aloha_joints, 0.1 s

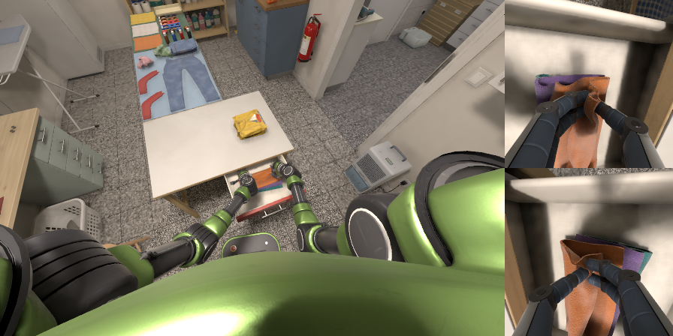R joints 7 -2 73 49 -30 117, 527 -217 774, 22 8 -97, -90 -36 -23, 0, tips 0 -9 144, 12 4 146, -12 4 145. L joints -41 8 60 -59 -47 -92, 500 -22 773, 23 1 -97, 95 20 23, 0, tips 0 10 146, 12 -7 147, -12 -6 147. Torso joints 758. Base. Head -9 63. Camera 95 -11 1743, 45 -7 -89, -15 -99 0
[-0.713, 0.146, 1.052, -1.027, -0.812, -1.614, 0.00, 0.000, 0.010, 0.146, 0.012, -0.007, 0.147, -0.012, -0.006, 0.147, 0.118, -0.035, 1.270, 0.858, -0.528, 2.042, 0.00, 0.000, -0.009, 0.144, 0.012, 0.004, 0.146, -0.012, 0.004, 0.145, 0.758, 0.000, 0.000, 0.000, -0.152, 1.100]

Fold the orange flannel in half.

[-0.750, 0.138, 1.004, -1.264, -0.816, -1.400, 0.00, 0.000, -0.019, 0.128, 0.012, 0.016, 0.135, -0.012, 0.016, 0.134, 0.136, -0.061, 1.244, 1.194, -0.457, 1.701, 0.00, 0.000, 0.016, 0.129, 0.012, -0.016, 0.135, -0.012, -0.013, 0.136, 0.758, 0.000, 0.000, 0.000, -0.152, 1.100]
